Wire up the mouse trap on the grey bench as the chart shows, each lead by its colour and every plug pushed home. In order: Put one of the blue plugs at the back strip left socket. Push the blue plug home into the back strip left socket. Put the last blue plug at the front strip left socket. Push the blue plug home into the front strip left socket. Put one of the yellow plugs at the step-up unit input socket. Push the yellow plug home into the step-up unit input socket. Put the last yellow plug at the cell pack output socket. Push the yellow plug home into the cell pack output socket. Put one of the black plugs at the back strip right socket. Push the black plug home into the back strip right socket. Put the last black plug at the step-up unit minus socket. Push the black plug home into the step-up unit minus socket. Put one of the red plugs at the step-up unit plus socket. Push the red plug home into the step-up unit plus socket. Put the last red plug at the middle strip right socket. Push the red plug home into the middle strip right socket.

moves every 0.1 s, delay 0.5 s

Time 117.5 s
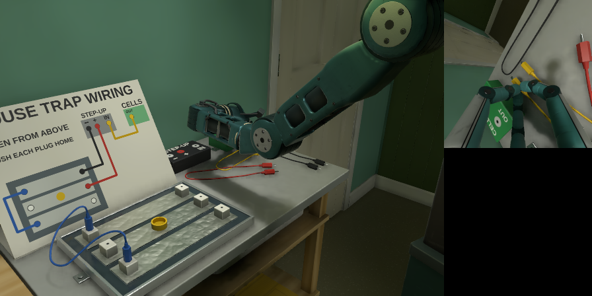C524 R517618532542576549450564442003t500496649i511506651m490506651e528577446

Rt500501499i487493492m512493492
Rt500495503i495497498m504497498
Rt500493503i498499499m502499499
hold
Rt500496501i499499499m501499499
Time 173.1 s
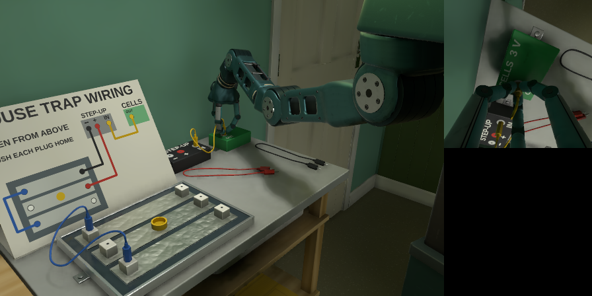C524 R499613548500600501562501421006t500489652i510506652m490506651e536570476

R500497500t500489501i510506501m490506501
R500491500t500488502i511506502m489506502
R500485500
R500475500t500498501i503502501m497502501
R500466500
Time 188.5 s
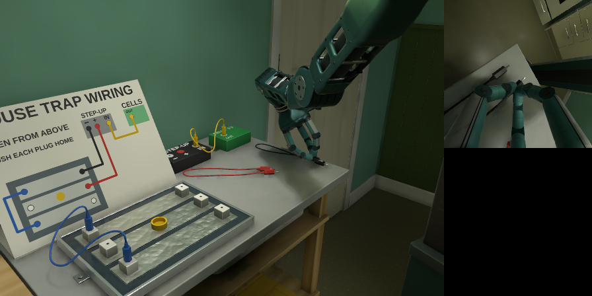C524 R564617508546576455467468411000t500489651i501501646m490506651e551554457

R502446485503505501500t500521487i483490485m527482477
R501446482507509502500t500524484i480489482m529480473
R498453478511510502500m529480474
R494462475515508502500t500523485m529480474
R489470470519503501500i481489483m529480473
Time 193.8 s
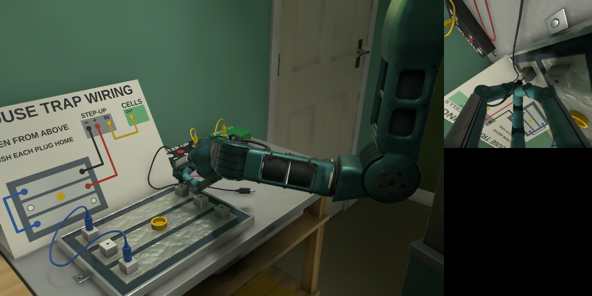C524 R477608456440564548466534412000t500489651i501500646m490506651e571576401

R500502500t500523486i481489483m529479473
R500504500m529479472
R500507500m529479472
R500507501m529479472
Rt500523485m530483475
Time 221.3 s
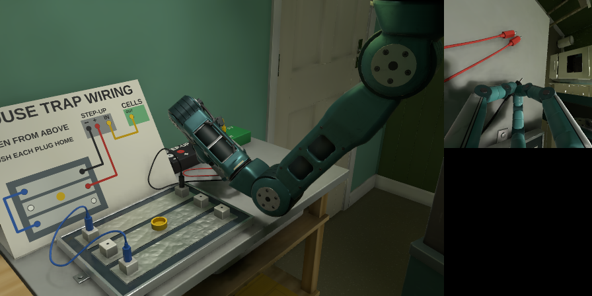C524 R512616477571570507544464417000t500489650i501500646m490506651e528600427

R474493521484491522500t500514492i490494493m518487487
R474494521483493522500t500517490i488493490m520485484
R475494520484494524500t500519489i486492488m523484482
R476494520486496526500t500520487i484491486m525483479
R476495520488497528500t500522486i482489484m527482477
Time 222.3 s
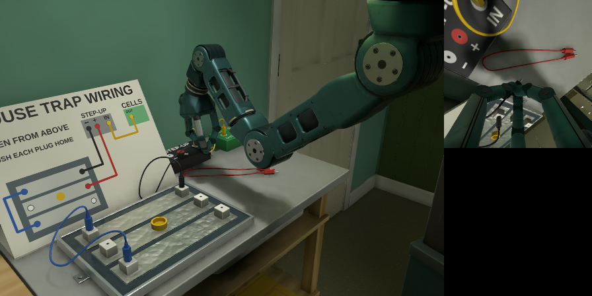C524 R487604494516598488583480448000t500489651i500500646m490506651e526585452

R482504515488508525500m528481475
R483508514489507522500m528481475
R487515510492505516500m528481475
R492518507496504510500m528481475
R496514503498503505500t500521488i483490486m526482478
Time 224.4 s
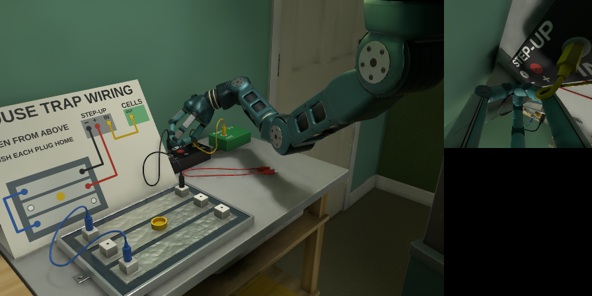C524 R464608508439568459573528438000t500489651i501501647m490506651e540583462

R501504500
R500503500
hold
Rt500512494i493496496m516491490
Rt500515492i490494493m519489487
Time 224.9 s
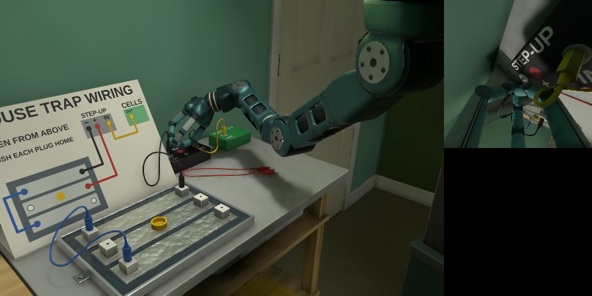C524 R464610509438568460573531439000t500489651i501501647m490506651e540584461

Rt500517491i488493491m521488485
Rt500519489i486492489m524486483
Rt500520488i484491487m525485481
Rt500521487i483490486m526485480
Ri484491487
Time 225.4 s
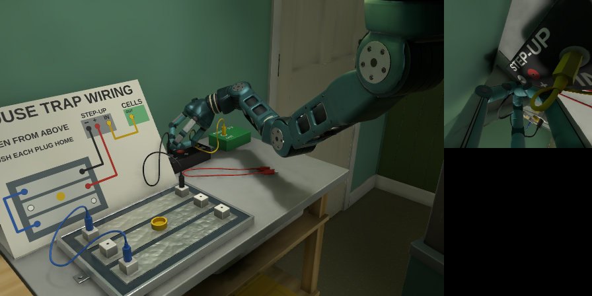C524 R464611509438568460573531439000t500489651i501501647m490506652e540584461

R500502500t500520488i485491487m525486481
R500505500
R500507500t500519489i486492488m524486482
R499507500
R499506500500500499500
hold
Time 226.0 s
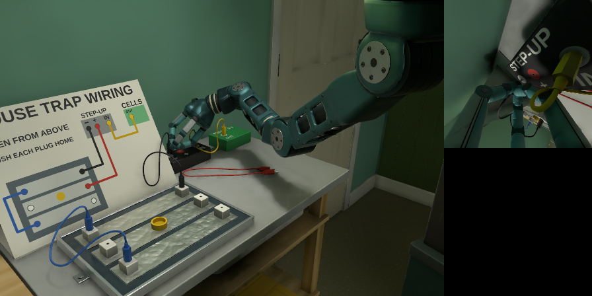C524 R464611509438568460573531439000t500489651i500500647m490506651e540584461

hold
R499501500t500518489i487492489m523487483
R499499500t500511493i495497495m515491489
R499498500t500498499i509505503m501499498
R499497500501499499500t500490501i517510506m492504501
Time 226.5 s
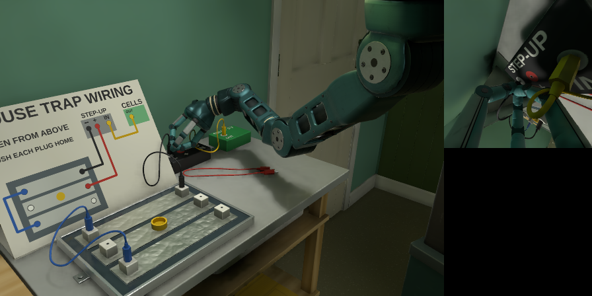C524 R464612509438568461573531439000t500489651i500500647m490506651e540584461

R498495499506496494500t500489502i518511506m491505501
R496494498511493488500t500491502i515508505m491505502
R495495497513492484500t500497501i506503502m496502501
R494496497514491483500i502501500
R494497498514491483500t500501500i499500500
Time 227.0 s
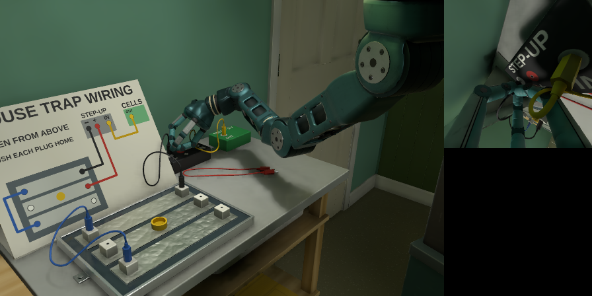C524 R464612509438568460573530439003t500487651i503502647m489506651e540584461

R495498497514491484500
R495499496514491484500i499500500m501500500
R495499497513492484500
R496500498509495490500
R498500499503498496500
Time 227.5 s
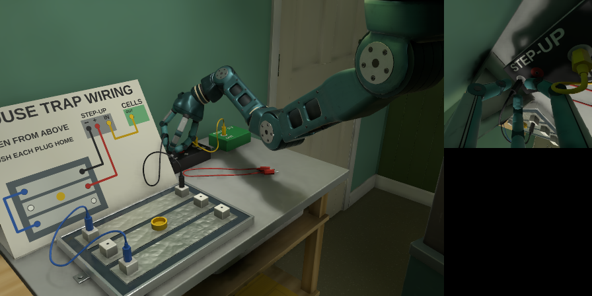C524 R462610508461587470586523455028t500478653i519511653m481511653e534580462

hold
hold
Rt500504500i497498500m503498500
R500501500t500506500i495497500m505497500
Rt500506500i495497500
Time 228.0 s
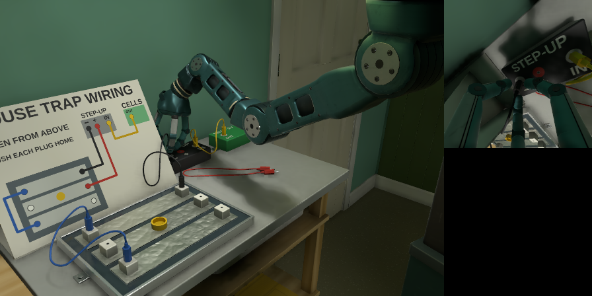C524 R461610507485598486595511470027t500478653i519511653m481511653e525575460

Rt500506500i495497500m505497500
Rt500506500i495497500m505497500
Rt500506500i495497500m505497500
Rt500505497i493496496m507496496
Rt500515491i481489487m519489487
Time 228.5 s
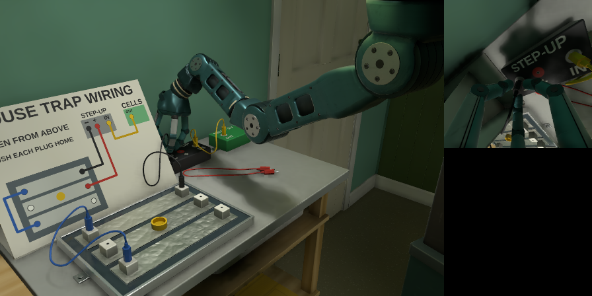C524 R461610507485598486595510470019t500483653i516509653m485509653e524575460

Rt500524484i470483476m530483476
Rt500526482i468481472m532482472
Ri469482473m531482473
Rm531482474
Rt500525484i469482474
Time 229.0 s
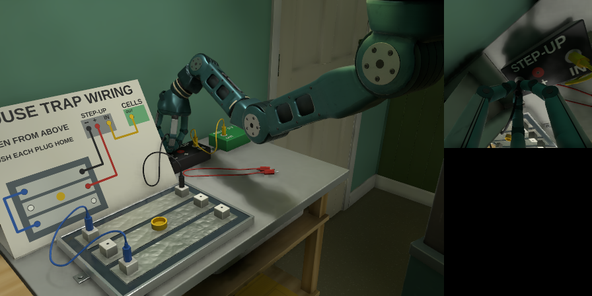C524 R461610507485598486595510470010t500488653i512507653m488507653e524575460

hold
hold
hold
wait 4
R500498499
hold
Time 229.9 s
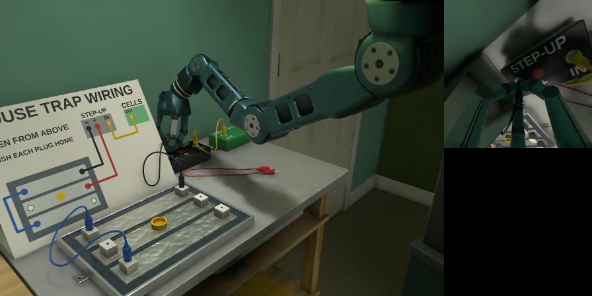C524 R461610507485598486595510470007t500489652i510506652m490506652e524575460

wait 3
R500500500
R500503499
R501506499
R501508499
R501511499
R501513499
R501514499
hold
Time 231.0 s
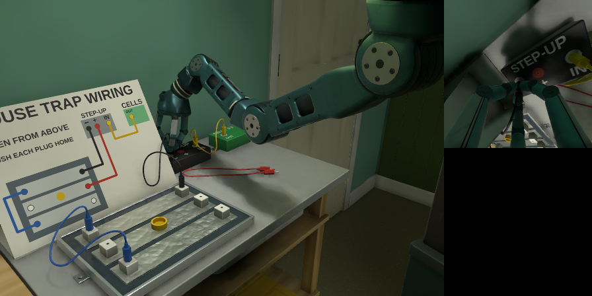C524 R461610507485598486595510470007t500489652i510506652m490506652e524575460

hold
R500507499
R500503500
R500502500
hold
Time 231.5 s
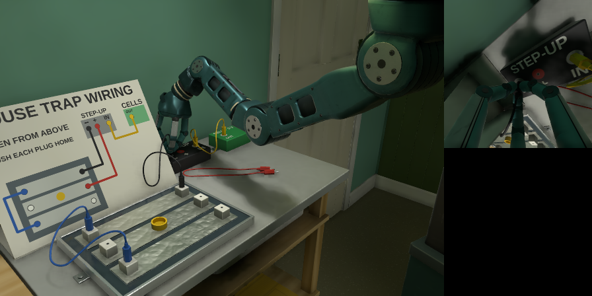C524 R461611507483598487595512470007t500489652i510506651m490506652e525576459

hold
R501500499t500513493i483490489m517490489
R500499499t500501500i499500500m501500500
R500498500t500499500i501500500m499500500
Rt500499500i501500500m499501500
R501500500t500499499i501501499m499501499
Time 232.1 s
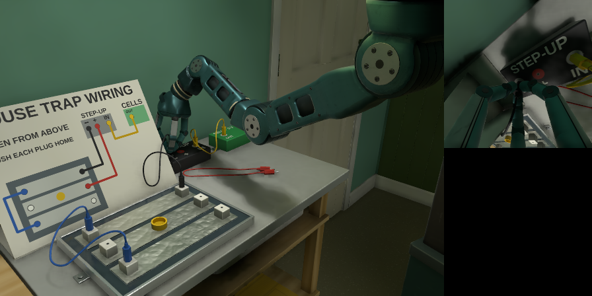C524 R461611507485598486595511470007t500489652i510506652m490506652e525575460

R500501500t500498499i501501499m499501499
R500501500t500493500i506503500m495503500
Rt500492500
Rt500495501
Rm498501500
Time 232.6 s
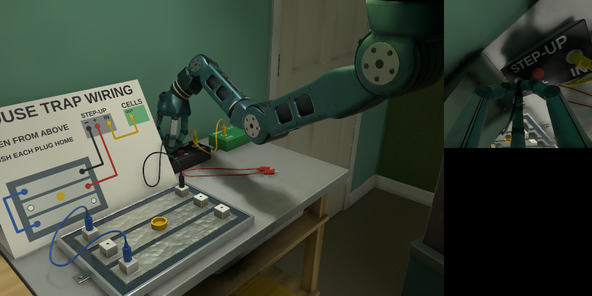C524 R461611507485598486595510470012t500487653i512507652m487507653e524575460

hold
hold
R500501500
hold
hold
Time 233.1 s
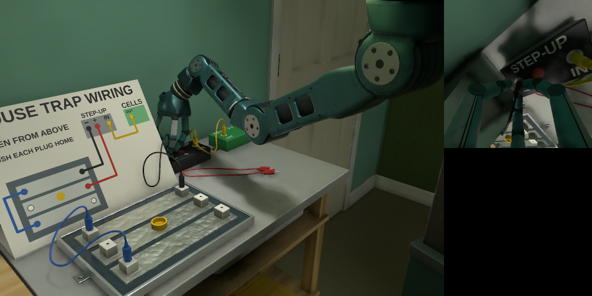C524 R461611507485598486595510470025t500479652i518510652m483510652e525575460

R500500501
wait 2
Rt500506499i496498500m504498500
hold
R500500499t500506500i496498500m504498500
Rt500504500i496498500m504498500
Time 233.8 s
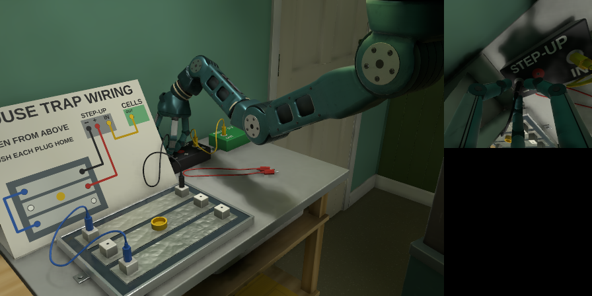C524 R461611507485598486595510470026t500479653i518511652m482510652e525575460

Rt500504500i496498500m504498500
Rt500505500i496498500m504498500
Rt500499500i496497500m502499500
Rt500505497i494496496m507496496
Rt500515491i481489487m519489487
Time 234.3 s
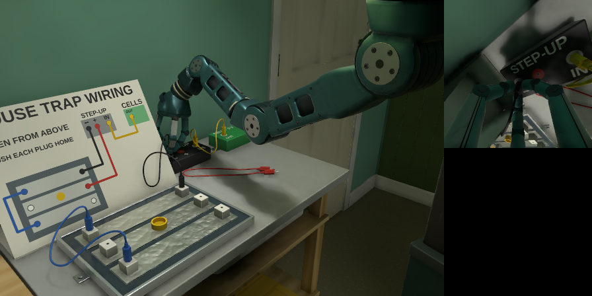C524 R461611507485598486595510470016t500485652i515508652m486508652e525575460

Rt500525485i472484477m529483477
Rt500526483i470482474m531482474
Ri470483475
hold
R500499500
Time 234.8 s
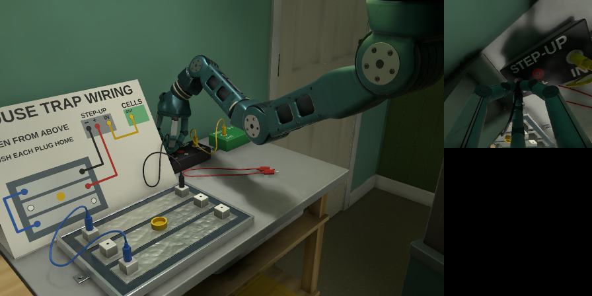C524 R461611507485598486595510470010t500487652i511506652m488507652e525575460

hold
hold
hold
hold
hold
hold
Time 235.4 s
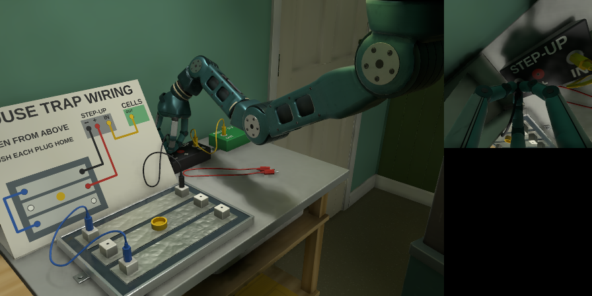C524 R461611507485598486595510470007t500489651i510506651m490506651e525575460

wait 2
R500498500
hold
R500500500
R500502499
R501504499
R501507499
R501510499
R501513499
R501515499
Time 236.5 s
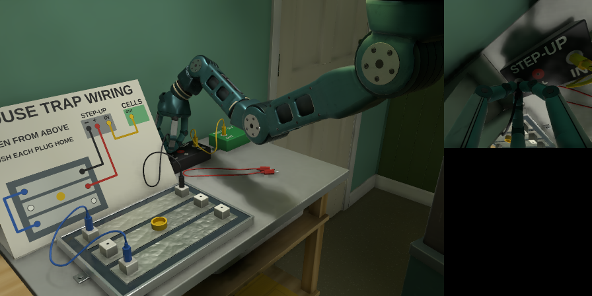C524 R461611507485598486595510470007t500489651i510506651m490506651e525575460

R501516498
hold
R501511499i471483477m529482476
R501505499
R500500500
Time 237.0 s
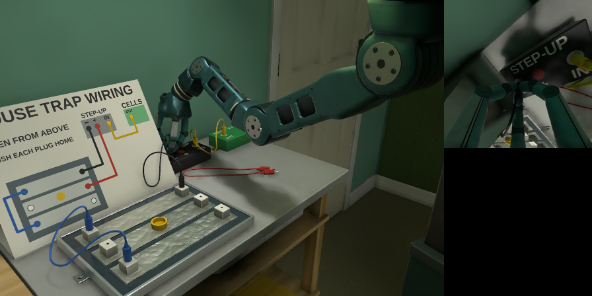C524 R461612507484598486595512470006t500489651i510506651m490506651e525576459

R500499500m529482476
Rm529482475
Rm529482475
Rm529482476
Rt500519489i477486484m523485483
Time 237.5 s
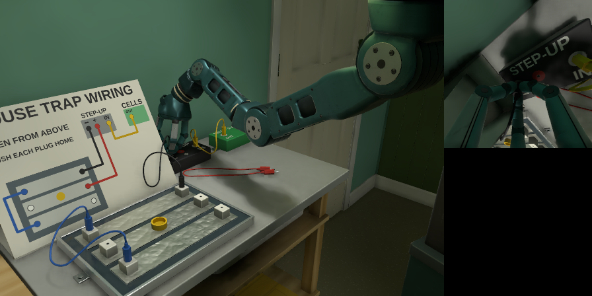C524 R461613507484598486595511470007t500489651i510506651m490506651e525576459

Rt500507497i492495496m509495496
R501498500t500499500i501500500m499500500
Rt500499500
R500497500t500499499i501501499m499501499
R500492500t500499499i501501499m499501499
R500485500t500495500i505503500m495503500
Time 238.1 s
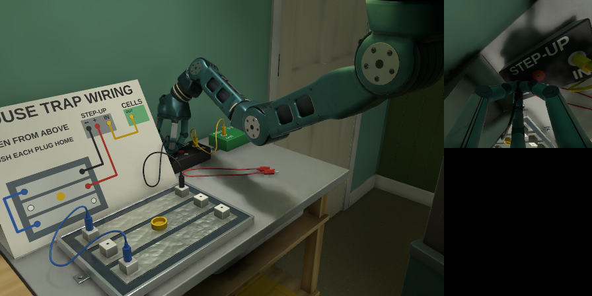C524 R461613507485598486595510470007t500489651i510506651m490506651e525576459

R500475500t500491500i507504500m493504500
R500466500t500493501i506504501m494504501
R500461500
R500463500i502501501
R500476500t500499500
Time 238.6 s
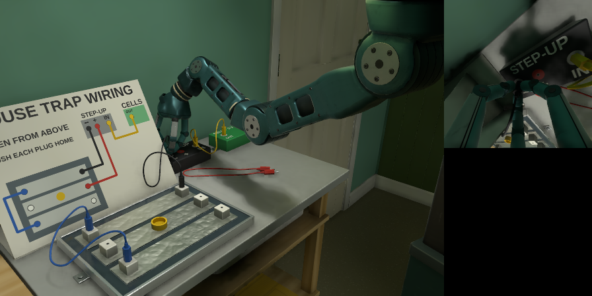C524 R461611507485598486595510470013t500486652i512507651m487507651e525575460

R500491500
hold
hold
hold
hold
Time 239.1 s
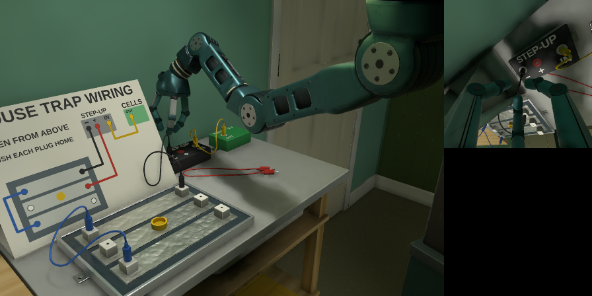C524 R461595507485598486595510470029t500477652i519511652m480511652e522569463

hold
R500501500
hold
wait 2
R510495499501501499500
R520492498502502496500
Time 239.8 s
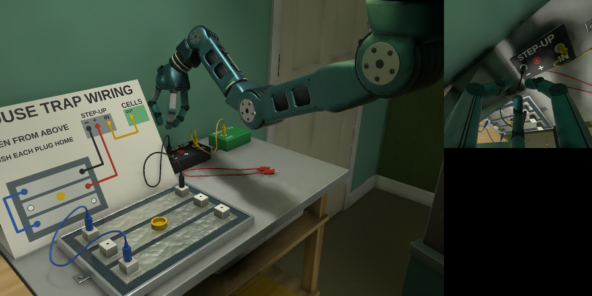C524 R461592507485598486595510470029t500477652i520511652m480511652e522567463

R533497497504507489500
R542506496506511482500
R546514495506514479500
R546516495506515478500
R546517495507516478500
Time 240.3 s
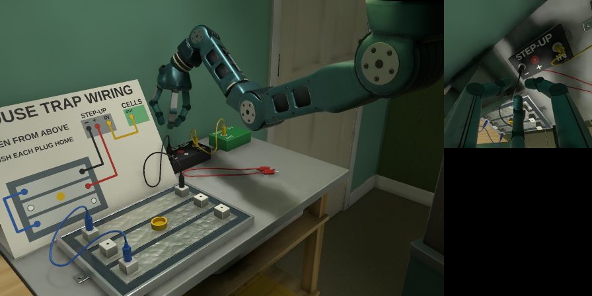C524 R463591507486598487595510469029t500477652i520511652m480511652e522568463

R546517496507516478500
R546517496507517479500
R546517496507517479500
R546518496507518479500
R546519496507518480500
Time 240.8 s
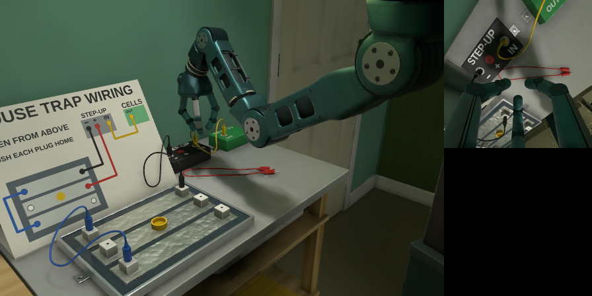C524 R486596506515599498585486449029t500477652i520511652m480511652e524576458

R542520497507518482500
R537522498507516484500
R526523499505511488500
R515522499503505494500
R506514499501502498500
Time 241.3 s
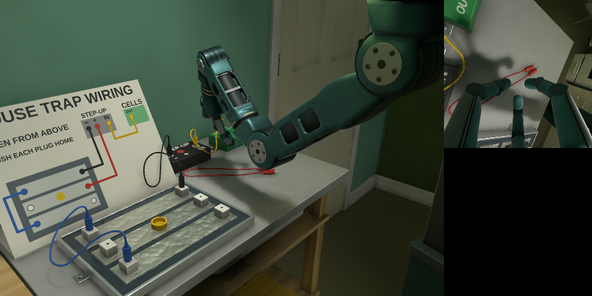C524 R511605505548588500556469423029t500477652i520511652m480511652e527586451

hold
hold
hold
hold
hold
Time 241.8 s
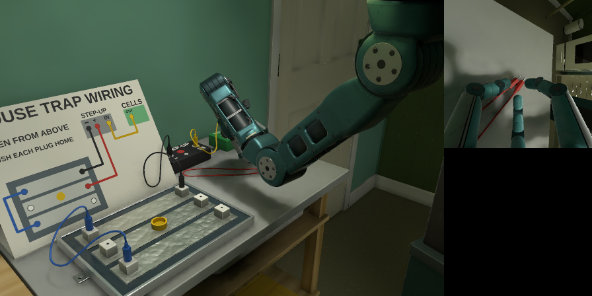C524 R525615504564577496533468411029t500477652i520511652m480511652e532594445

hold
R497507502501499499500
R495514503
R496516502
R499514501
R500510500
R500505499
R500501495
